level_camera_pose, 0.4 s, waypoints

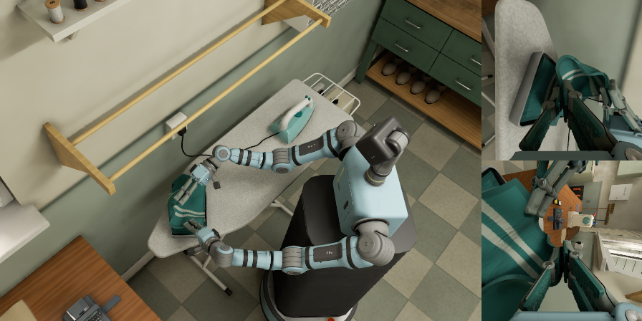R -112 1541 820, -63 37 -69, -22 -93 -30, 4. L -74 1611 746, -54 47 70, -26 -88 39, 3. Camera 2571, 6 84 54, 100 -7 0
R472885455437537431478407470004 L482903437446547570474412539003

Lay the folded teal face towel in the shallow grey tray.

R472887453437537432477407471006 L482905435446547569473412539000
